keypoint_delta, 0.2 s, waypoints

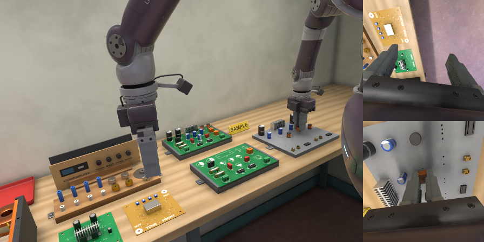R 439 452 960, 0 100 0, 47 0 -88, 15. L -90 247 453, 0 100 0, 15 0 -99, 94. Base. Camera 482, -4 36 93, 99 11 0

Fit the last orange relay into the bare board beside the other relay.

R476476481510499486488499509 L500500500499500498501501499 B500500500
